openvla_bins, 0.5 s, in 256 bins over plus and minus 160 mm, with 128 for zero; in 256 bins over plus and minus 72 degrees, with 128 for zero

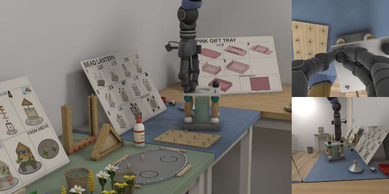R 156 -42 1803, 2 98 22, 38 -21 90, 14, tips 0 -21 176, 15 16 178, -15 16 178. Base. Camera 538, -2 -97 -23

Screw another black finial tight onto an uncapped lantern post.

128 128 130 130 222 149 1 128 128 128 128 128 128 128 128 128 128 128 128
